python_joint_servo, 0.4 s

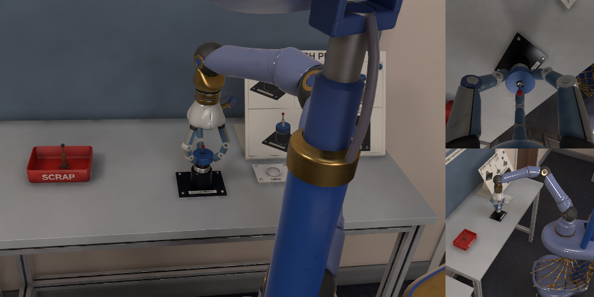R joints 49 50 59 79 -42 75 -152, 578 -145 96, 0 1 -100, -95 30 0, 45, tips 0 -29 146, 27 15 146, -27 16 146. Torso joints 493. Camera -299 423 792, 68 -49 -54, -54 -84 8
arm.servo_j([0.857, 0.870, 1.025, 1.370, -0.737, 1.306, -2.646])
arm.gripper.move(0.045)
arm.move_thumb(0.000, -0.029, 0.146)
arm.move_index(0.027, 0.015, 0.146)
arm.move_middle(-0.027, 0.016, 0.146)
torso.move(0.493)

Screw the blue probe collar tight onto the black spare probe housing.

arm.servo_j([0.854, 0.891, 1.006, 1.396, -0.755, 1.262, -2.633])
arm.gripper.move(0.030)
arm.move_thumb(0.000, -0.003, 0.134)
arm.move_index(-0.006, -0.004, 0.126)
arm.move_middle(0.007, -0.004, 0.126)
